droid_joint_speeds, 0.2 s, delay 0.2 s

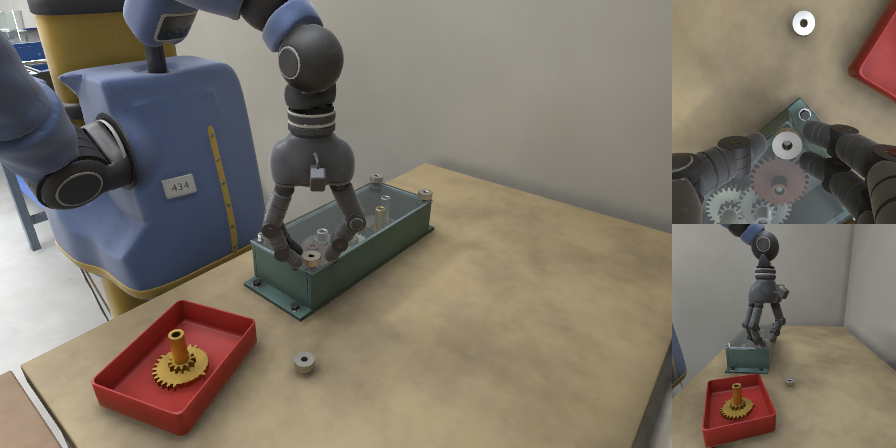R joints 152 25 -128 121 -57 44 -47, 596 -98 927, 0 -1 -100, -69 -72 1, 30, tips 0 -27 177, 15 26 178, -15 25 178. Torso joints 353. Base. Camera 1000 -501 1283, -58 65 -48, 74 67 0

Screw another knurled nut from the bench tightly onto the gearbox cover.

[0.11, -0.06, -0.16, 0.01, 0.22, 0.06, -1.76, 0.80, 0.000, 0.000, 0.000, 0.000, 0.000, 0.000, 0.000, 0.000, 0.000, 0.001, 0.000, 0.000, 0.00]
